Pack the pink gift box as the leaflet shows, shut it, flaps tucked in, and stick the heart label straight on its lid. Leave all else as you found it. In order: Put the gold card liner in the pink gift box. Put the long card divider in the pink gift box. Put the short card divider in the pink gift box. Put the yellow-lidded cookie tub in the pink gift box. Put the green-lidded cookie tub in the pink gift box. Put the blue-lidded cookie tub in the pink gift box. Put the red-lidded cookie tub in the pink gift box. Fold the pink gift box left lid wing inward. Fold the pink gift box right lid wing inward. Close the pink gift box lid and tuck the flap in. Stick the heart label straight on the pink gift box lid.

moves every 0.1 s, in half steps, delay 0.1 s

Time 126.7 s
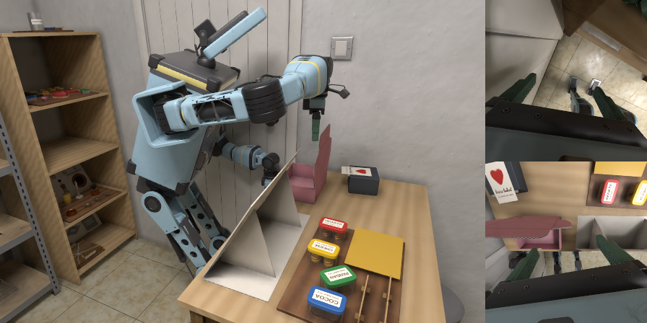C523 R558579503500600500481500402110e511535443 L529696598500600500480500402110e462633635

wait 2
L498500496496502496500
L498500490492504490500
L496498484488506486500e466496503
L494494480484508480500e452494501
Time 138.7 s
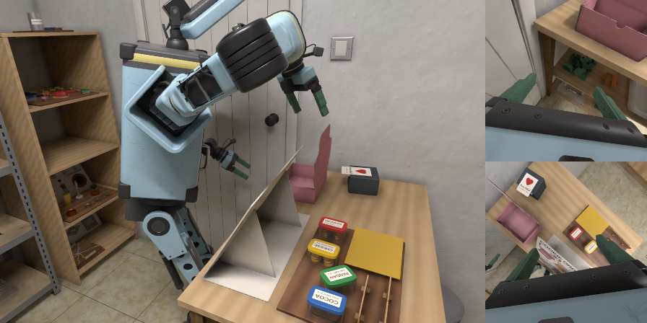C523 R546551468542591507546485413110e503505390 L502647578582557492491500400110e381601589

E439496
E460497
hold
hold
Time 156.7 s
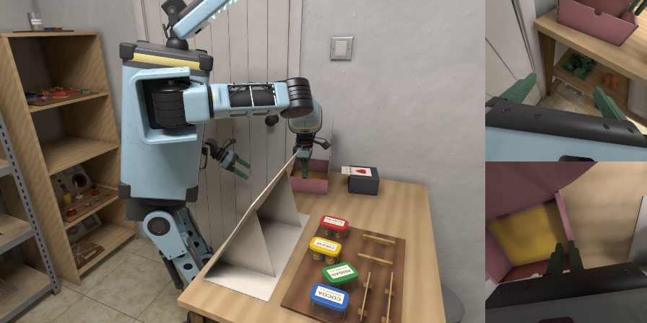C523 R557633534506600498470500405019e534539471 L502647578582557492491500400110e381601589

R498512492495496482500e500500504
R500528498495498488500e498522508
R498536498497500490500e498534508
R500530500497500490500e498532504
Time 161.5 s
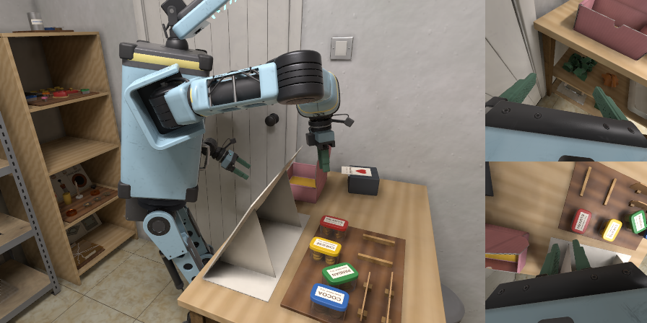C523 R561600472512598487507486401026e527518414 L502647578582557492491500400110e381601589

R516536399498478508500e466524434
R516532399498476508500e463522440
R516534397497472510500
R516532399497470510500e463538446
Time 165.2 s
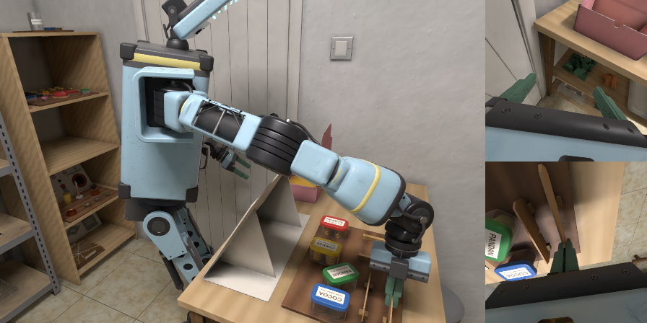C523 R577635379491598482590500456002e513545390 L502647578582557492491500400110e381601589

R485416557500500500500
R478432579e483462485
R475442591e490466493
R475444593e496472498
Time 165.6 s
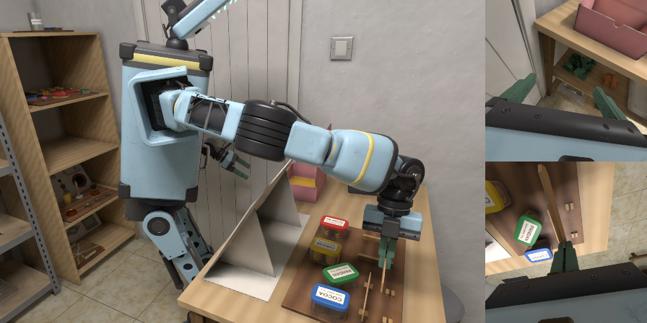C523 R573618391491598481590499456002e508536385 L502647578582557492491500400110e381601589

R475446593502498502500e500476502
R475446593e508478508
R475444595e513476515
R475446597e517476519
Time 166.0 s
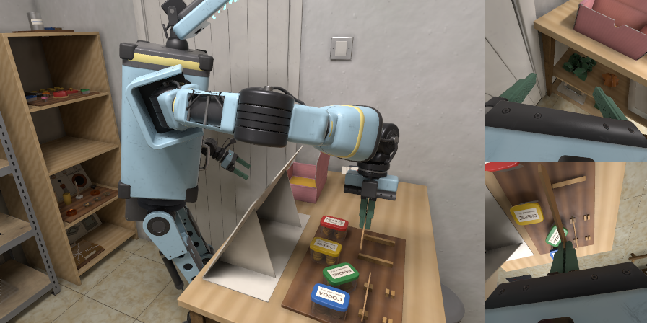C523 R568605411492598481590499457002e508530385 L502647578582557492491500400110e381601589

R477444595e521474523
R475444593e523472527
R475446593500498502500e524470531
R475444595e528466540
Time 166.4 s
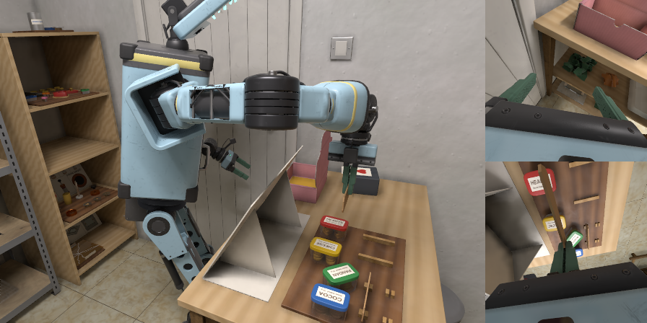C523 R563595429491598481590500457002e512525390 L502647578582557492491500400110e381601589

R475450595
R475450597
R473456597502498500500
R473458599e529466560
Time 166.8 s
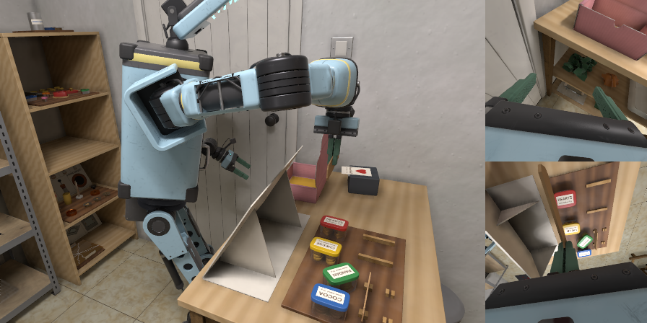C523 R557582452491598480591500458002e518518400 L502647578582557492491500400110e381601589

R472464601
R472470603
R470478605
R470484605e526480582
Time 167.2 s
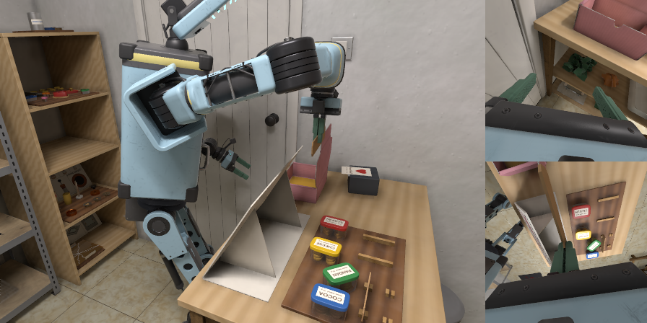C523 R551574474492598481591499459002e525512414 L502647578582557492491500400110e381601589

R468494606e523484587
R468502606e521492591
R474514605e517502593
R478528603e515512595
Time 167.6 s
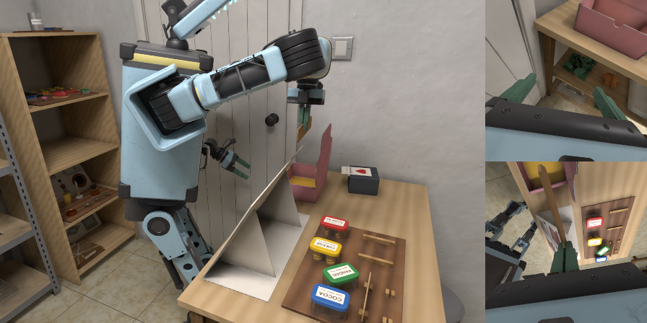C523 R545572497492598480591499459002e530508433 L502647578582557492491500400110e381601589

R487544595e513524591
R497562588e511538587
R510574577502500500500e508546581
R519584563e504552570
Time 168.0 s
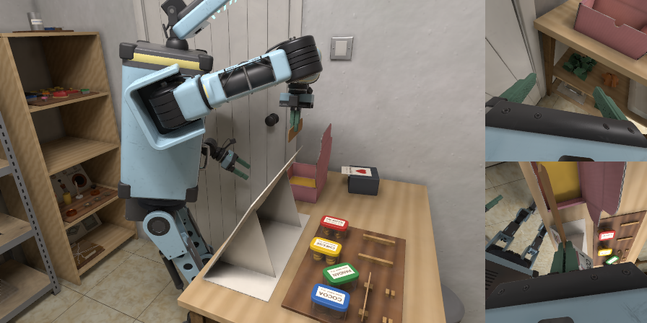C523 R542581518492598480591500459002e533514454 L502647578582557492491500400110e381601589

R527596550e505562560
R534598538e501566552
R538600530e497568548
R540600530e491570550
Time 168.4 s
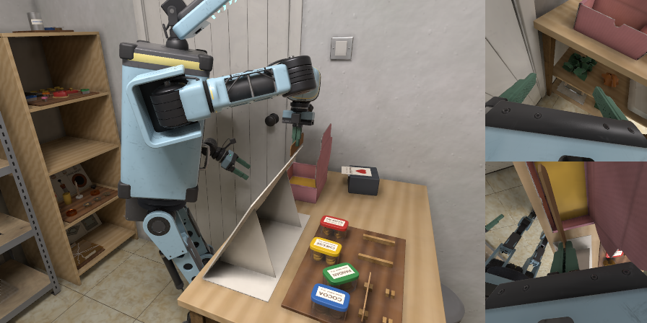C523 R547601530491598481591500459002e534527468 L502647578582557492491500400110e381601589

R539602528e487576553
R537594524e481572553
R525558513e484546533
R512520503e495516510
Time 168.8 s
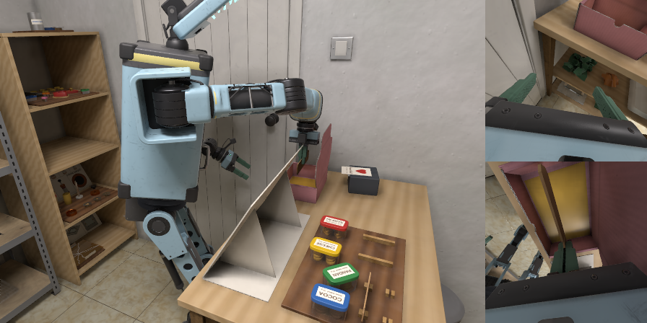C523 R555622536491598481591501459002e531542480 L502647578582557492491500400110e381601589

hold
hold
hold
hold
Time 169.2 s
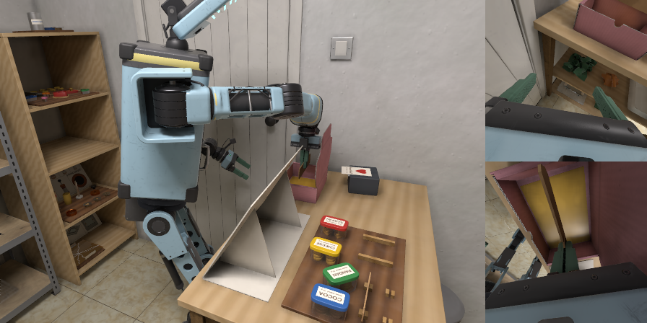C523 R556625537492598481591500459002e530544481 L502647578582557492491500400110e381601589

R496518494
R493536490
R494550492
R500556496
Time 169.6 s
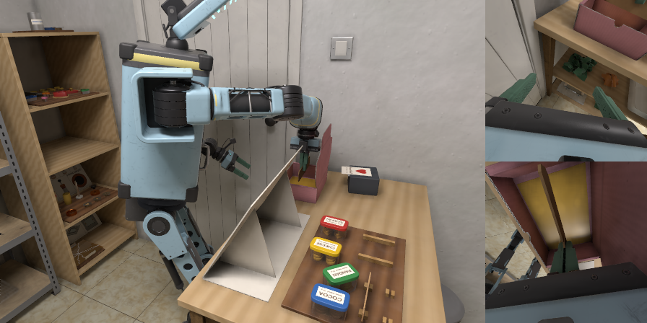C523 R555628536492598481591500459002e530547480 L502647578582557492491500400110e381601589

R500558500
R500552500
R500540500
R502526500500502500512
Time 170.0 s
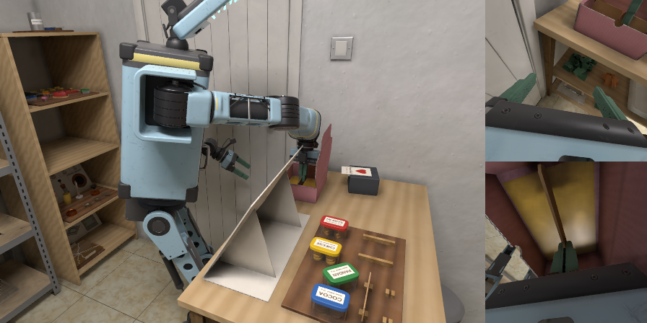C523 R555639536491598481591500459002e528555483 L502647578582557492491500400110e381601589

R500512500
R500504500
hold
hold
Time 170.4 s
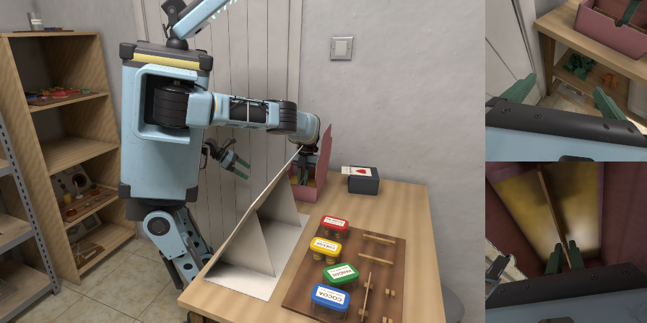C523 R555644535491598481591500458014e527558484 L502647578582557492491500400110e381601589

hold
R500472502e508474496
R498440500
R492412492
R481402479502500500500
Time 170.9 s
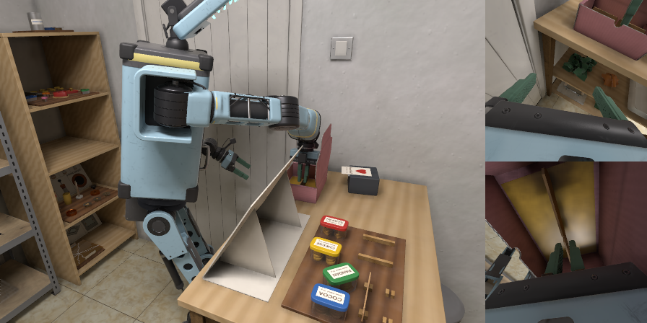C523 R555637536492598481591500458014e529552482 L502647578582557492491500400110e381601589

R472400468e530416436
R462404458502500500500e522416429
R456408454504500498500e516422425
R455408451e508426426
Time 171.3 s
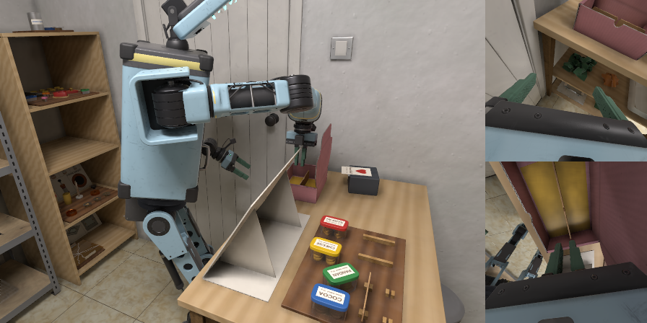C523 R549617529493598483591500459014e535535468 L502647578582557492491500400110e381601589

R455410449502502500500e502434430
R459408448504502500500e494436428
R467410442504500500500e488442423
R475414437502500500512e484446421
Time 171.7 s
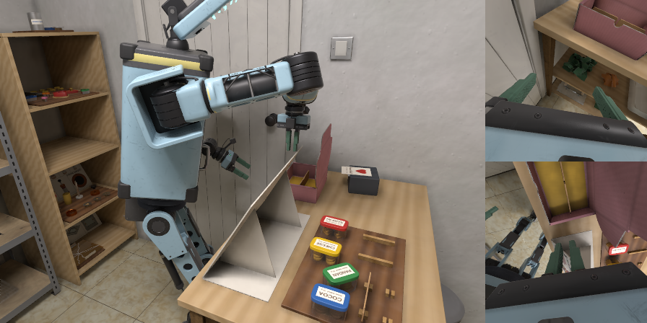C523 R540597518494599486591499458014e535520452 L502647578582557492491500400110e381601589

R492422425502500500500e483456415
R511434416502500500500e479470409
R535454410e477486411
R553476409e479500417
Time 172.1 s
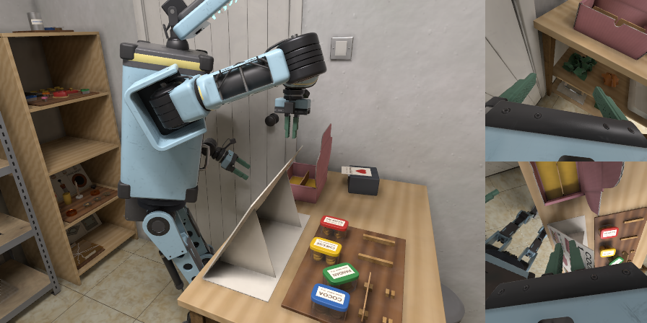C523 R538580503495599489591499458014e531510434 L502647578582557492491500400110e381601589

R557502405500502500500e480516421
R551518403e478522423
R542526400502500498500e472524422
R534538400e470530424
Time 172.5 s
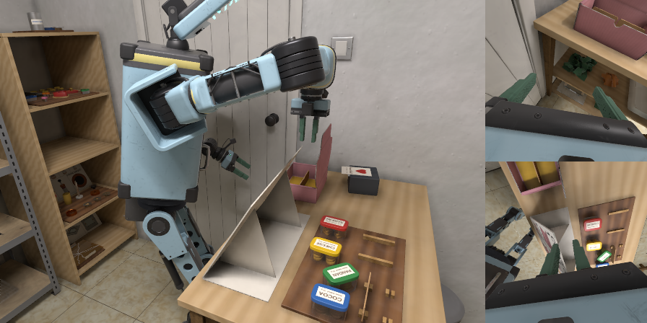C523 R548578485495599489590500457026e526513416 L502647578582557492491500400110e381601589

R527542401500500498500e466532428
R523544401502500498500e462532430
R519548403502500498500e458532434
R515552401502502498500e457536438
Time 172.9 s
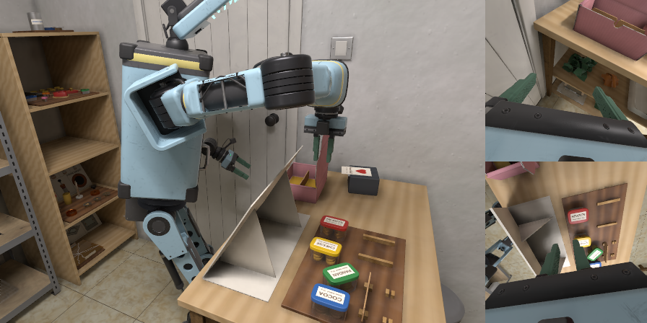C523 R555587460496600492591500458026e519519399 L502647578582557492491500400110e381601589

R515548401e453532441
R513554401502500498500e455534449
R513550403e452528453
R511554402502500498500e456528460
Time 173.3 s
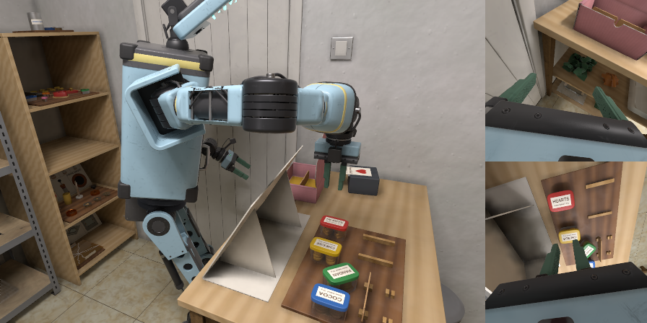C523 R558598439497600494590500457026e509527387 L502647578582557492491500400110e381601589

R511554402502502498500e460528466
R513550403502502498500e463524472
R513552401502500498500e467522476
R511556402502500498500e475520483
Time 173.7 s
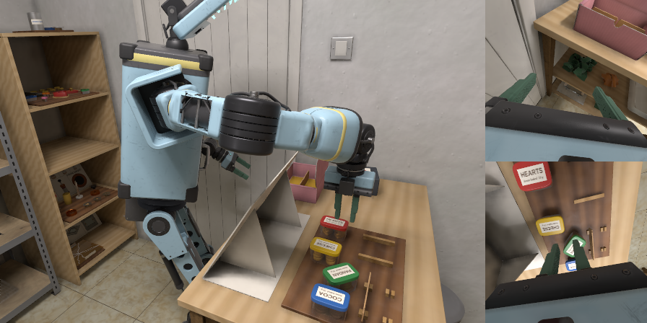C523 R561610418498600496590500456026e500533379 L502647578582557492491500400110e381601589

R511554402502500498500
R513550403502500496500
R511552402502502498500
R511548408502502498500
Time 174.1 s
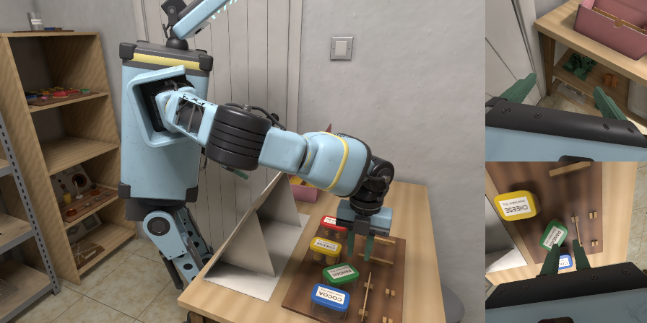C523 R563622396499600498590500457026e496537376 L502647578582557492491500400110e381601589

R507530444502500498500
hold
hold
hold
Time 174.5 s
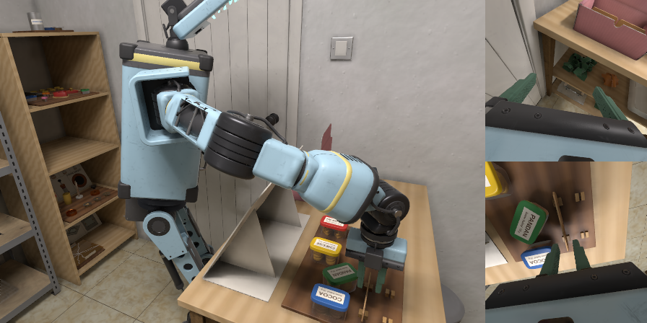C523 R565629383500600500590500456026e496540376 L502647578582557492491500400110e381601589

R500500500
hold
R502510504500500500490
R503526512500502500500
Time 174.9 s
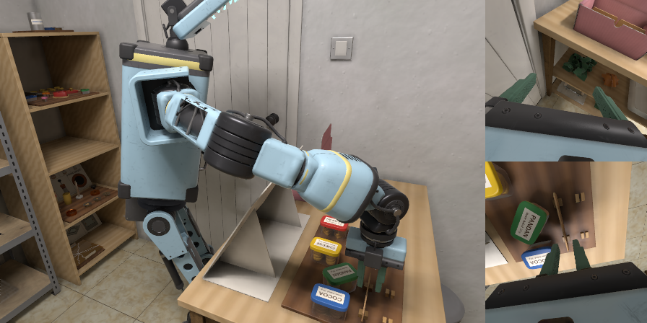C523 R565629384500600500590500456026e496540376 L502647578582557492491500400110e381601589

R503538514
R501542510500502500500e519508513
R500540506e519508513
R500538502
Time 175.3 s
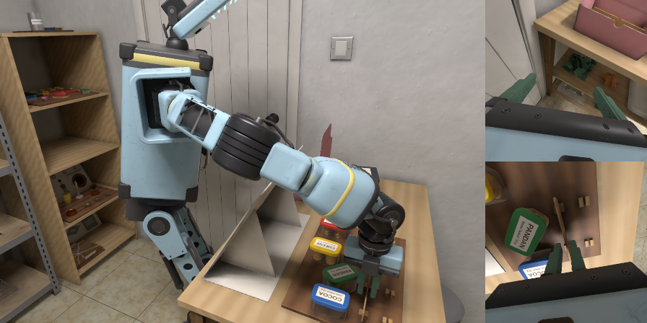C523 R565637386500600500589500455016e499542379 L502647578582557492491500400110e381601589

R500532500
hold
R500502500
hold
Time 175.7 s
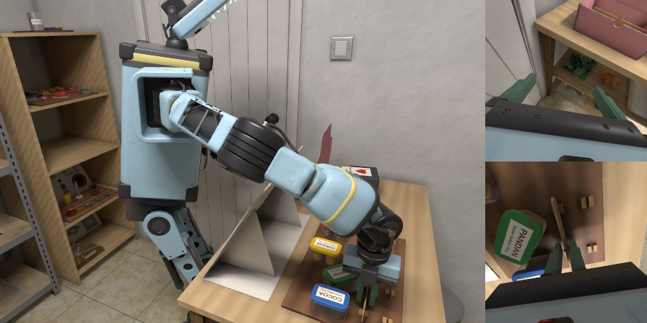C523 R565642386500600500589500455016e502544381 L502647578582557492491500400110e381601589

R500500500500500500484
hold
hold
hold
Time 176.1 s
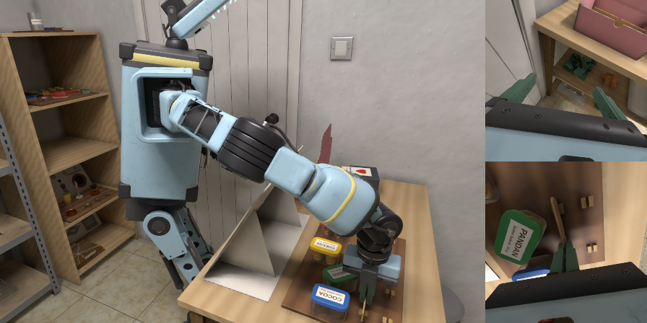C523 R565642386500600500589500455002e502544381 L502647578582557492491500400110e381601589

hold
hold
R500468500
R498432502500502500500
R495410514500506500500
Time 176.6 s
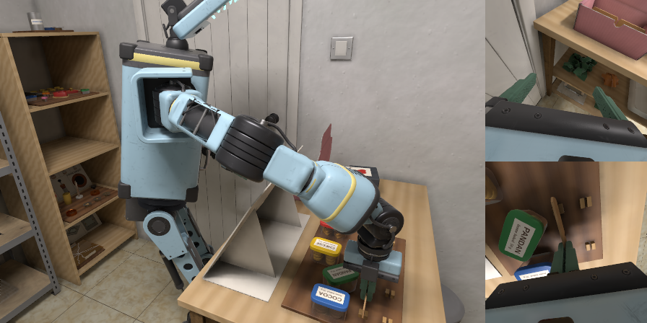C523 R566637386500600500589500455002e501543380 L502647578582557492491500400110e381601589

R492406532500508500500
R487414555500516500500
R482426575500522502500e484478491
R479432585502524502500e496478498
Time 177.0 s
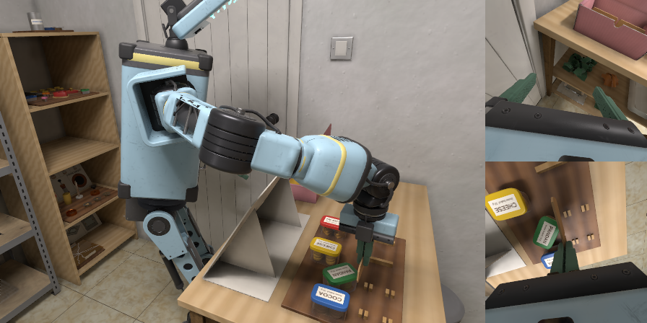C523 R563618395501600500584499446002e493538375 L502647578582557492491500400110e381601589

R479434587502526502500e502478502
R479434589502528500500
R479438589502528502500
R479438589502526502500
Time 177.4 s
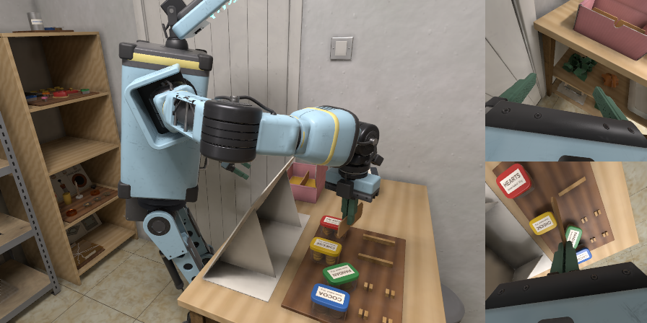C523 R559604414501600500572499431002e493533375 L502647578582557492491500400110e381601589

R481434589502526500500
R479434589500526500500
R479438587500526502500e535462528
R479440589502528502500
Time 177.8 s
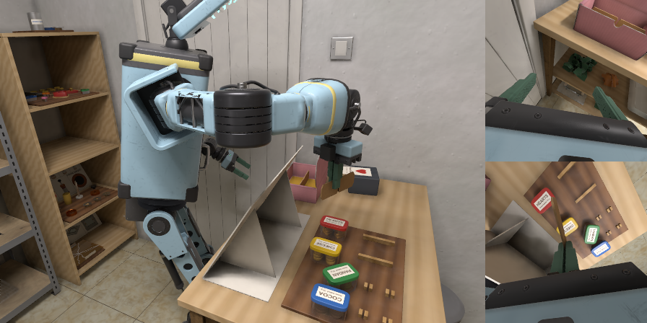C523 R554589433501600499557499418002e498528379 L502647578582557492491500400110e381601589

R479442591502528502500
R477446595502526502500
R477452599502526500500
R476460601502528500500e545458559
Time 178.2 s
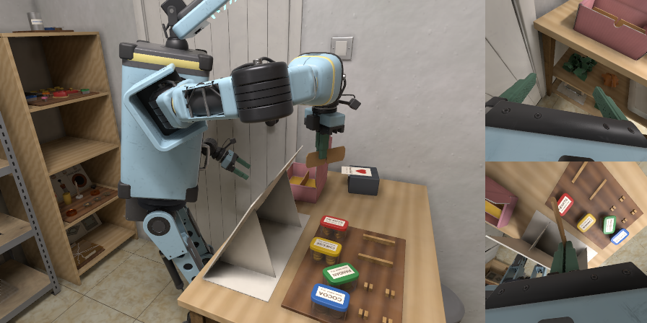C523 R550577453500600500539500408002e507520387 L502647578582557492491500400110e381601589

R476466603502528500500e544456567
R476472605502526502500e544458574
R476480607502526502500e542462580
R476494609502526500500e541470586
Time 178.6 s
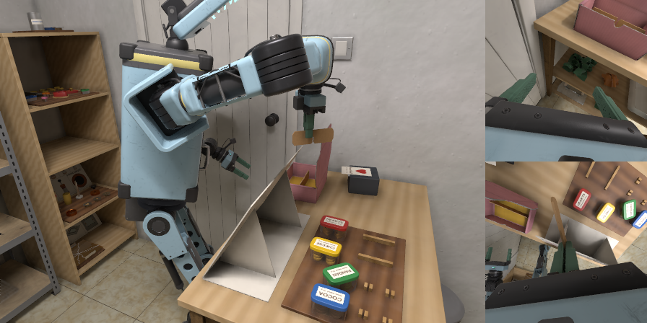C523 R545570476500600500519500402002e517511401 L502647578582557492491500400110e381601589

R474502609500524500500e537474588
R474512607500524500500e535482596
R478518607502522500500e531490598
R482528603502522500500e527498598
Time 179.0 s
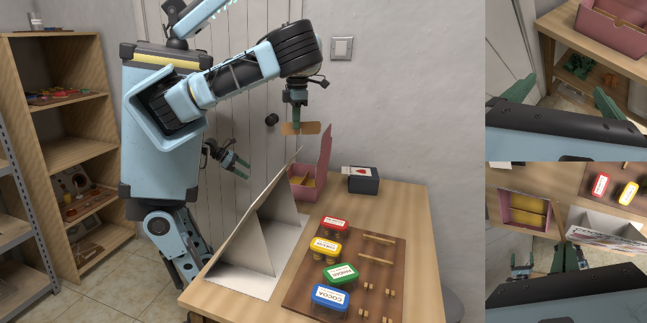C523 R539571499500600499501499400002e526505422 L502647578582557492491500400110e381601589

R484540601502522500500e523508599
R491548598502522500500e519516599
R499558592502522500500e515526595
R510572583502522500500
